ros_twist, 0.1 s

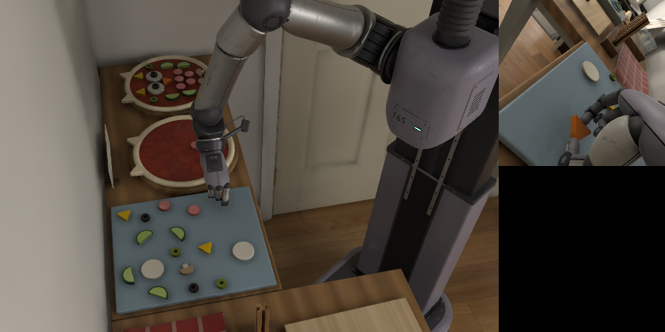R 411 -249 31, 0 0 -100, 54 84 0, 11, tips 15 22 90, 15 55 92, 5 38 53, -8 35 48. Base. Camera 929 390 987, -48 -50 -72, -73 68 1

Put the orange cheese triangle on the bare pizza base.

twist: {linear: {x: -0.015, y: -0.090, z: 0.075}, angular: {x: 0.01, y: 0.01, z: 0.26}}
gripper: {position: 0.000}
thumb: {thumb_x: 0.000, thumb_y: 0.000, thumb_z: 0.000}
index: {index_x: 0.000, index_y: 0.000, index_z: 0.000}
middle: {middle_x: 0.000, middle_y: 0.000, middle_z: 0.000}
ring: {ring_x: 0.000, ring_y: 0.000, ring_z: 0.000}
cmd_vel: {linear: {x: 0.000, y: 0.000}, angular: {z: 0.00}}
